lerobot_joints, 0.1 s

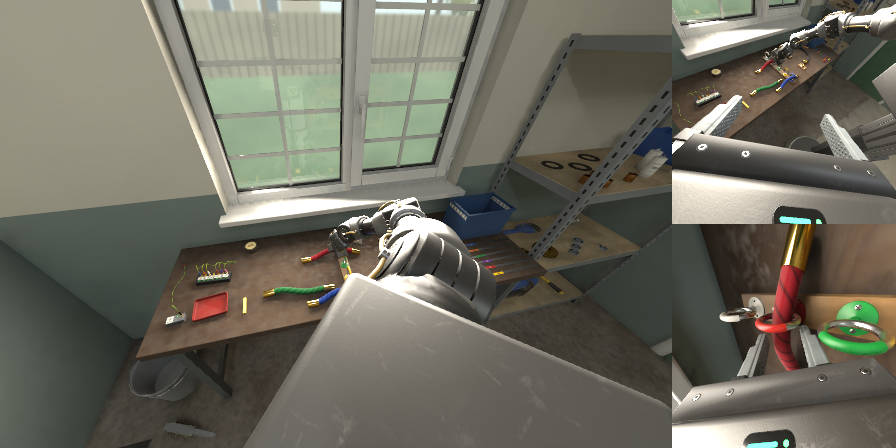R joints 21 64 -56 64 -22 -29 19, 442 -723 56, 35 -44 -83, -65 52 -55, 44. L joints 92 30 -74 85 -58 42 -118, 552 42 543, -23 -84 -49, -97 23 5, 110. Torso joints 888. Camera 91 -75 834, 36 -67 -64, -88 -48 0
{"right_j1.pos": 21.3, "right_j2.pos": 64.1, "right_j3.pos": -56.0, "right_j4.pos": 64.3, "right_j5.pos": -21.6, "right_j6.pos": -28.7, "right_j7.pos": 19.0, "right_grip.pos": 40, "left_j1.pos": 91.7, "left_j2.pos": 30.5, "left_j3.pos": -74.4, "left_j4.pos": 84.6, "left_j5.pos": -58.4, "left_j6.pos": 42.4, "left_j7.pos": -117.8, "left_grip.pos": 100, "t1.pos": 888.0}

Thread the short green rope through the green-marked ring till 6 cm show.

{"right_j1.pos": 21.3, "right_j2.pos": 64.1, "right_j3.pos": -56.0, "right_j4.pos": 64.3, "right_j5.pos": -21.6, "right_j6.pos": -28.7, "right_j7.pos": 19.0, "right_grip.pos": 40, "left_j1.pos": 91.7, "left_j2.pos": 30.4, "left_j3.pos": -74.4, "left_j4.pos": 84.6, "left_j5.pos": -58.4, "left_j6.pos": 42.4, "left_j7.pos": -117.8, "left_grip.pos": 100, "t1.pos": 888.1}
